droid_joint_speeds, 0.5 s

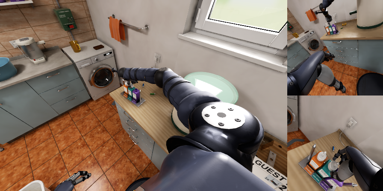R joints 68 36 -88 45 45 -66 98, 679 -463 161, 6 2 -100, 31 -95 0, 22, tips 9 20 124, 21 70 125, 6 44 69, -10 41 62, -21 40 56. L joints -21 14 0 126 53 -80 -32, 302 121 147, -18 -29 -94, -66 74 -10, 96, tips 15 12 123, 21 -106 124, 4 -106 125, -13 -107 122, -28 -104 102. Torso joints 924. Base. Head -44 47. Camera 107 -55 775, 49 -47 -73, -69 -72 0

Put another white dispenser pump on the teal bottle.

[0.00, 0.00, 0.00, 0.00, 0.00, 0.00, 0.00, 1.00, 0.008, 0.040, -0.001, -0.002, -0.038, -0.006, 0.000, 0.000, 0.000, 0.000, 0.000, 0.000, 0.000, 0.000, 0.000, 0.00, 0.00, 0.00, 0.00, 0.00, 0.00, 0.00, 0.00, 0.000, 0.000, 0.000, 0.000, 0.000, 0.000, 0.000, 0.000, 0.000, 0.000, 0.000, 0.000, 0.000, 0.000, 0.000, 0.000, 0.000, 0.000, 0.000, 0.00, 0.00]
